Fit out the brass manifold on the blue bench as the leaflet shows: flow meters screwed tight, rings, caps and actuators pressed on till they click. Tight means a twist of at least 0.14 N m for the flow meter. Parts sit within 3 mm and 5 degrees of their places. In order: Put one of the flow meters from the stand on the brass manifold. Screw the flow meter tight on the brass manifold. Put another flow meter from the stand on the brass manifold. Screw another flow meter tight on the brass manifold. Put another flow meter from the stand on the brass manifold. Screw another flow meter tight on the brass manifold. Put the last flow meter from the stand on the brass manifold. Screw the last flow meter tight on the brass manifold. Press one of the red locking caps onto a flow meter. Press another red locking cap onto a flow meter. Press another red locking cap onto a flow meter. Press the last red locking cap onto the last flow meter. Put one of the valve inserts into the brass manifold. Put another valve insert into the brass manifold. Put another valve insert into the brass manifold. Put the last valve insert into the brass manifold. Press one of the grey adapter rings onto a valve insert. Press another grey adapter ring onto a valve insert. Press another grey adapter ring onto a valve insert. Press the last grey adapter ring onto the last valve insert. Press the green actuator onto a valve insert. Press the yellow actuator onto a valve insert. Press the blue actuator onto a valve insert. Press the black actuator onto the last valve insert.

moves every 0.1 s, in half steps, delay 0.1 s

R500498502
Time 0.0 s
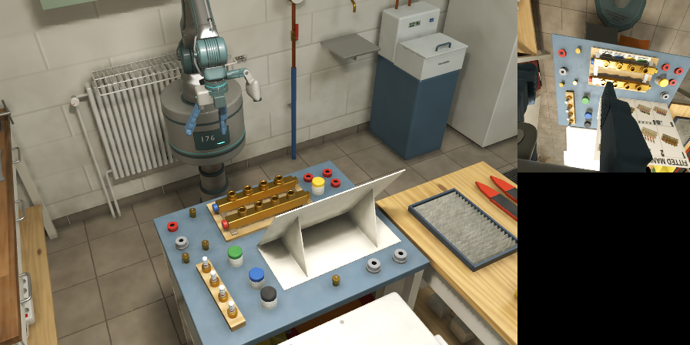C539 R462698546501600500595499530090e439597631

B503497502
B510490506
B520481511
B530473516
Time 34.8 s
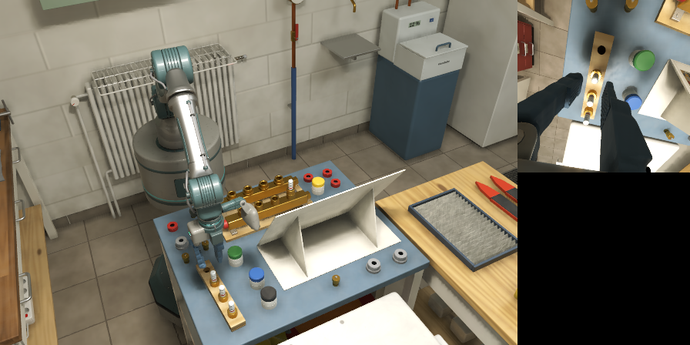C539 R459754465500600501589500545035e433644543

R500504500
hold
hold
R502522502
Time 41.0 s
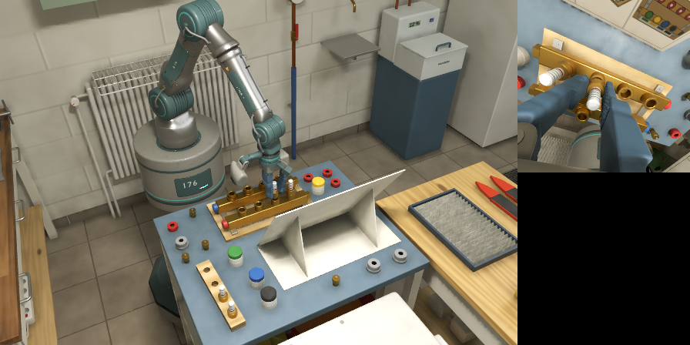C539 R498759538500600500415500447026e451624580

R498512502
R498502502500508500500
R497502506500548500500
R495502511500592500500
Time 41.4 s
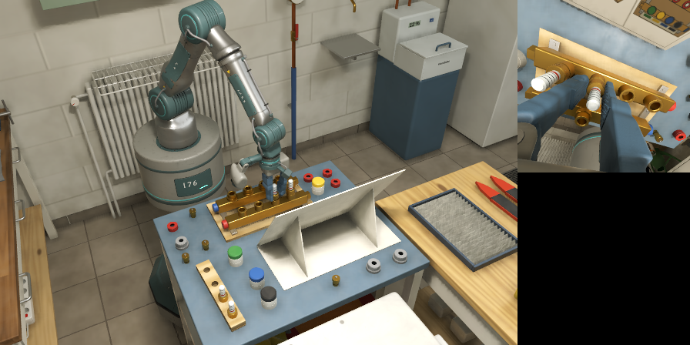C539 R498760539500600500408500461026e451624580

R496502513500614500500
R498502514500618500500
R502502512500618500500
R504502512500616500500
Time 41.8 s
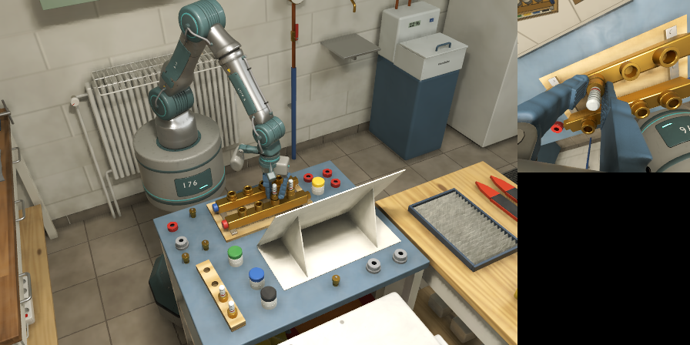C539 R498760542500600500410500544026e451624581

R505502509500616500500
R505502509500618498500
R507502507500618498500
R506502503500618498500
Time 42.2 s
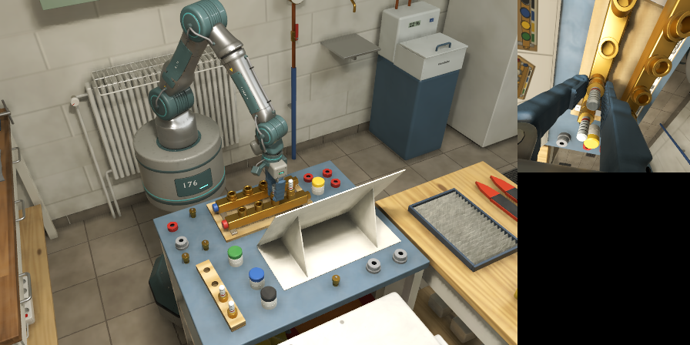C539 R501760543500600500476500597026e452624582

R508500501498618498500
R506500499498618500500
R506500497498618500500
R503500495498618500500
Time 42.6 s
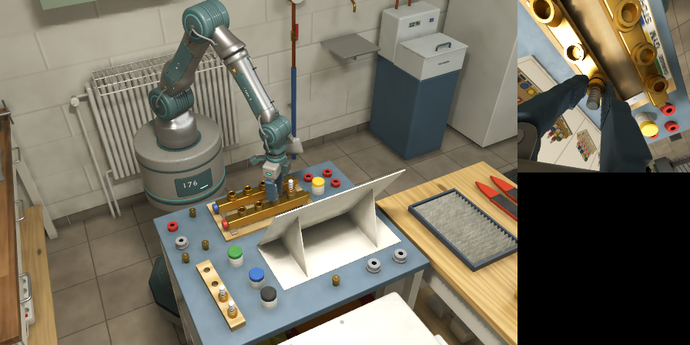C539 R503761542500600501559500581026e454625581

R501500494498618500500
R499500492498618500500
R497500492498618500500
R495500493498618500500
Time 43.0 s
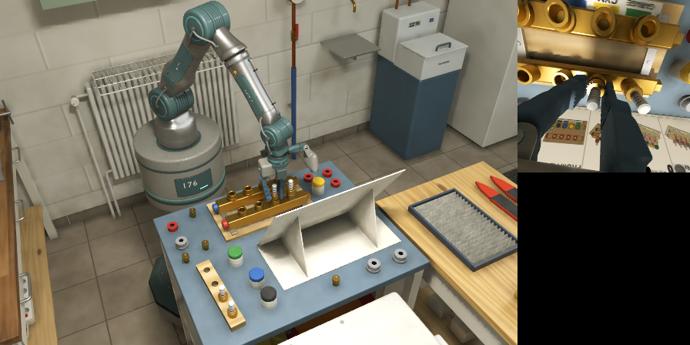C539 R504761540501600501600499507026e454626580

R493500493498618502500
R491500493498618502500
R489500495498618502500
R488500498498618502500
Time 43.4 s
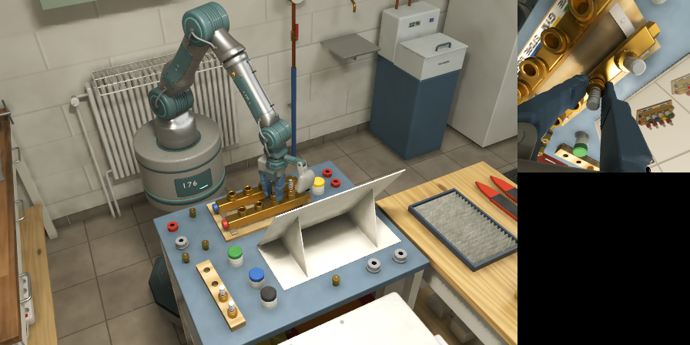C539 R503761537501600500569499428026e454626579

R486500500500618502500
R486500502500618502500
R484500504500618502500
R487498506500610502500
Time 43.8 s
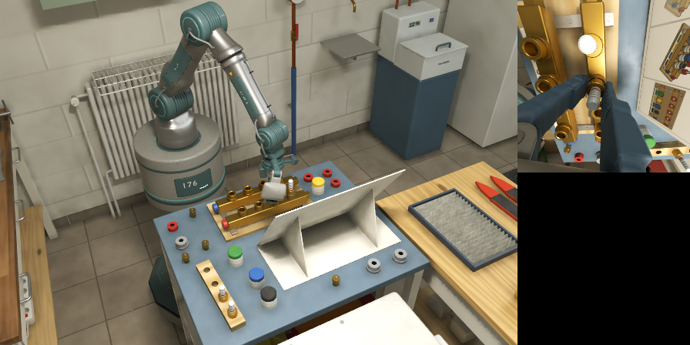C539 R500761537501600500489500401026e452625579

R491498505500568502500
R497498505500524502500
hold
hold
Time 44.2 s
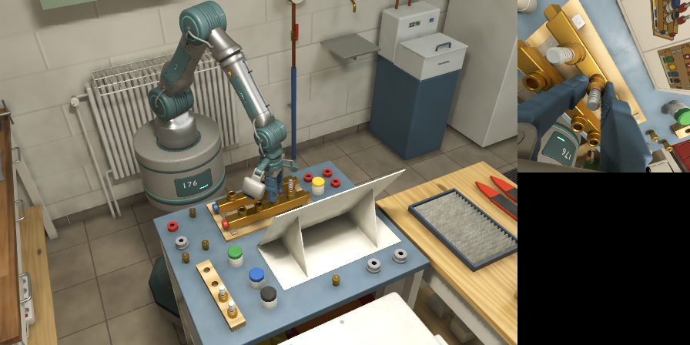C539 R499761537500600500460500409026e452625579

R498500502500500500510
R498500502500500500508
hold
hold
R500498502500492500500
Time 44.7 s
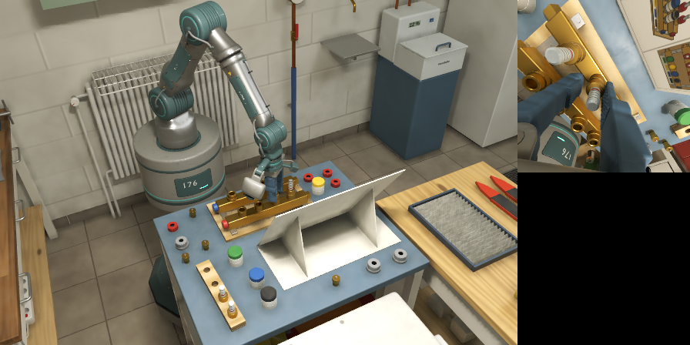C539 R499761537500600500459500409034e452625579

R504496499500452500500
R509494495500408500500
R514496498500386500500
R514498502502382500500
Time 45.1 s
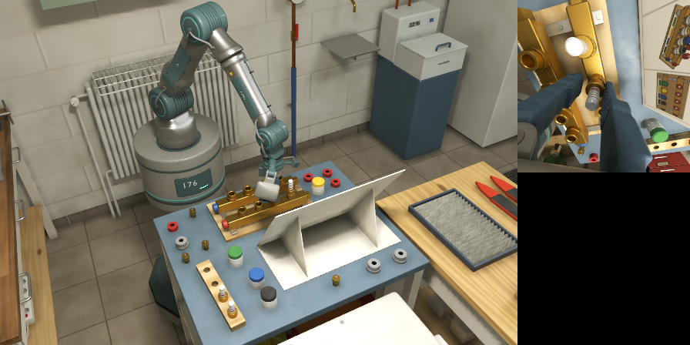C539 R501761536500600500515500401034e453626579

R511498507502382500500
R509496509500382500500
R508496513500382498500
R506496515500382498500
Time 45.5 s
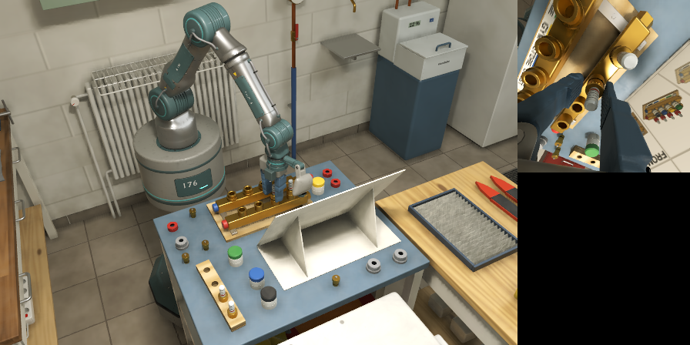C539 R504761538500600500587500450034e455626579

R502496516500382500500
R498498516502382500500
R494498517502382500500
R490498515502382500500
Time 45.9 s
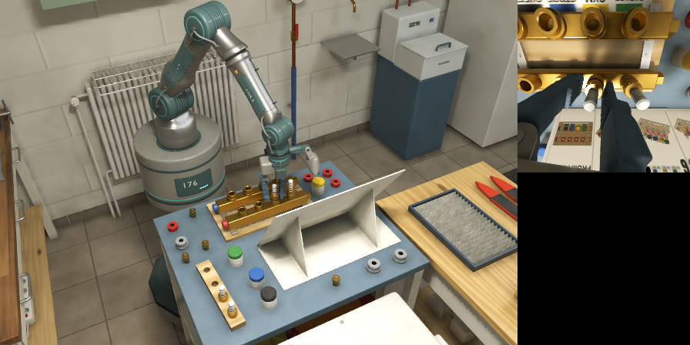C539 R504761541500600500593500536034e455625581

R488496516502382500500
R485498512502384500500
R483498508500384500500
R482498504500382500500
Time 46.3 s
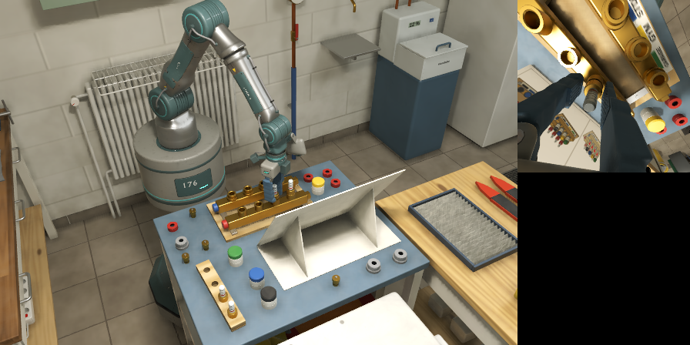C539 R502761544500600500532500595034e453624582

R482496502500382500500
R482498498500382502500
R483498494500382502500
R485498492502390502500
